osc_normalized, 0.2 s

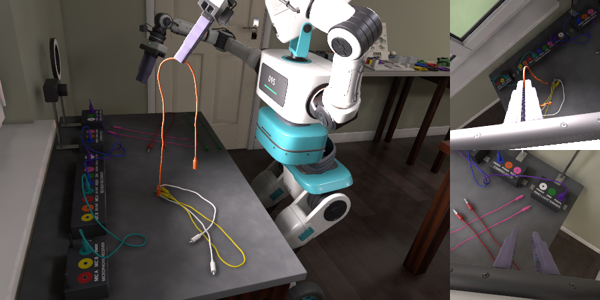R 536 -440 922, 38 18 -91, 42 -91 0, 30. L 496 175 1170, 56 3 -83, -40 -87 -29, 3. Base. Camera 668 994 1370, -31 -82 -47, -95 31 9

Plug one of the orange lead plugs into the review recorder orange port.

[0.000, 0.000, 0.000, 0.000, 0.000, 0.000, 0.54, 0.000, 0.000, 0.000, 0.000, 0.000, 0.000, 1.00, 0.000, 0.000, 0.000]
